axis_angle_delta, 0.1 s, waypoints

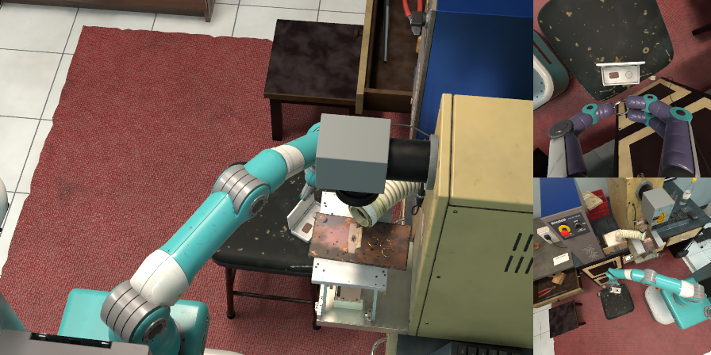R 521 -281 579, 12 13 -98, 88 -48 4, 13, tips 0 -16 108, 10 10 109, -10 12 109. Camera -581 -403 2319, 54 11 -84, 14 -99 -5

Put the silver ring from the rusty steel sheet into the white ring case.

position: 0.0 0.0 -3.8; gripper: 0.0; thumb: 0.0 0.2 -0.1; index: 0.0 -0.1 0.0; middle: 0.0 -0.3 -0.2
